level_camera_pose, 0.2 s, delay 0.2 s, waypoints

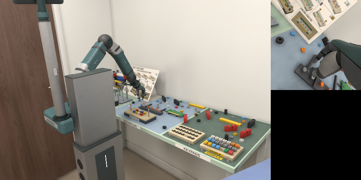R 14 577 1603, 0 100 0, 69 0 72, 8, tips 15 30 124, 15 63 125, 7 43 74. Base. Camera 1518, -2 30 96, 100 6 0
R504644651500600500569500572008t500500500i500500500m500500500 B500500500

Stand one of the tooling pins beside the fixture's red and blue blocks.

R504651650500600499569500572014t500496500i500504500
